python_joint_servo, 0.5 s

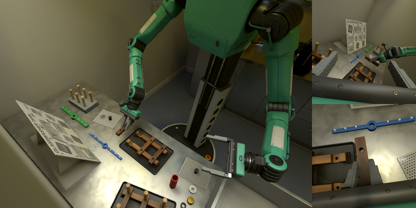R joints 31 28 -74 87 10 -51 -124, 565 -90 81, 53 16 -83, 30 -96 0, 21. L joints -15 23 24 101 109 -73 114, 466 361 317, 57 -82 -11, -77 -57 29, 110. Torso joints 903. Base. Camera 844 482 848, -49 -55 -68, -79 61 7
right.servo_j([0.546, 0.484, -1.299, 1.516, 0.176, -0.887, -2.157])
right.gripper.move(0.021)
left.servo_j([-0.256, 0.398, 0.419, 1.759, 1.898, -1.279, 1.994])
left.gripper.move(0.110)
torso.move(0.903)
base.move(0.000, 0.000, 0.000)

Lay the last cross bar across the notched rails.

right.servo_j([0.512, 0.325, -1.314, 1.453, 0.059, -0.979, -2.059])
right.gripper.move(0.000)
left.servo_j([-0.256, 0.398, 0.418, 1.761, 1.897, -1.278, 1.994])
